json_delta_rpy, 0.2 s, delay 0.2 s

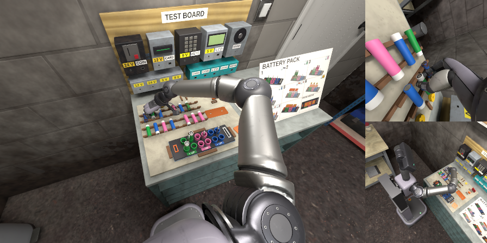R 574 -81 875, 29 -3 -96, 10 100 0, 6, tips 12 25 105, 13 51 105, 5 37 61, -9 34 54. Base. Head -25 52. Camera 119 -34 1385, 56 -26 -79, -42 -91 0

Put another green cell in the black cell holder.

{"arm": {"position": {"x": -12.0, "y": 1.1, "z": 7.0}, "rotation": {"roll": 0.7, "pitch": 7.3, "yaw": 0.0}, "grip": 0.00, "middle": {"middle_x": 0.0, "middle_y": 0.0, "middle_z": -1.5}, "ring": {"ring_x": 0.0, "ring_y": 1.0, "ring_z": -1.6}}}
